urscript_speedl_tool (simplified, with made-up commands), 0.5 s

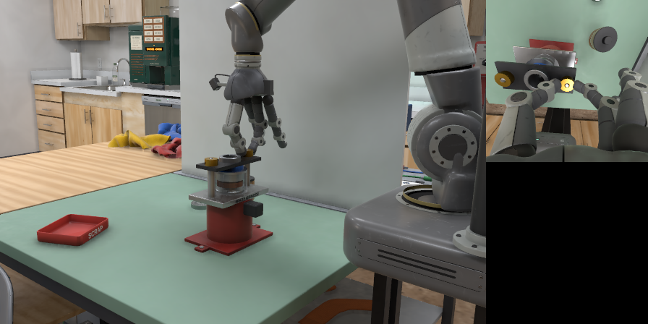R 11 210 1110, 0 100 0, 60 0 80, 20, tips 0 -23 175, 30 100 174, 0 21 177, -30 103 173. Camera 415, 0 22 98, 100 -1 0

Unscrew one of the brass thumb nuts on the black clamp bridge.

speedl(in_tool([0.000, 0.001, -0.001, 0.01, 0.00, -1.85]), a=5)
rq_move(247)
set_thumb([0.000, 0.000, 0.000])
set_index([0.000, -0.013, 0.006])
set_middle([0.000, 0.004, 0.002])
set_ring([0.000, 0.000, 0.000])
